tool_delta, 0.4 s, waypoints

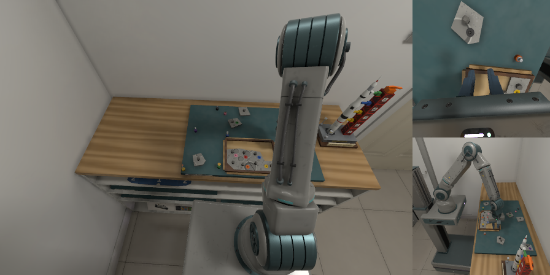R 333 676 455, 0 100 0, 15 0 -99, 24. Base. Camera 755, 0 82 57, 100 0 0

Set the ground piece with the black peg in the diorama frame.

R593479500500500423500 B500500500
